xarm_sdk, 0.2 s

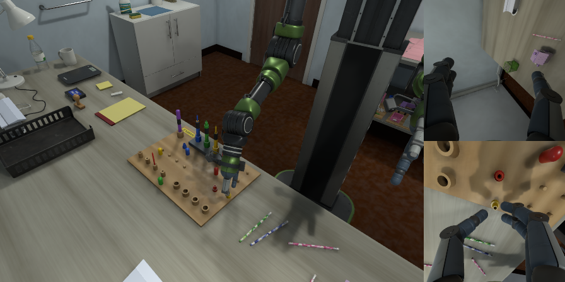R 542 -172 61, 0 0 -100, -95 -31 0, 22, tips 0 -20 145, 12 19 147, -12 19 147. L 545 222 406, 86 0 -51, -51 0 -86, 126, tips 0 75 145, 12 -74 147, -12 -74 147. Base. Camera 1047 142 775, -60 -46 -65, -60 80 -1
right.set_servo_cartesian([542.3, -172.3, 61.2, 179.9, -0.1, -71.9])
right.set_gripper_position(145)
right.move_thumb(0.0, -19.8, 145.4)
right.move_index(11.5, 18.9, 147.0)
right.move_middle(-11.5, 18.8, 146.6)
left.set_servo_cartesian([545.1, 222.5, 405.9, -120.8, 0.0, -89.9])
left.set_gripper_position(850)
left.move_thumb(0.0, 75.2, 145.4)
left.move_index(11.5, -74.1, 146.5)
left.move_middle(-11.5, -74.1, 146.5)
base.move(0.0, 0.0, 0.0)

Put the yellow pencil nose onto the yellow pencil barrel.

right.set_servo_cartesian([543.0, -172.7, 56.6, 179.9, -0.1, -71.9])
right.set_gripper_position(144)
right.move_thumb(0.0, -19.8, 145.1)
right.move_index(11.5, 19.3, 146.9)
right.move_middle(-11.5, 18.7, 146.5)
left.set_servo_cartesian([545.5, 222.5, 405.6, -120.8, 0.0, -89.9])
base.move(0.2, 0.0, 0.0)
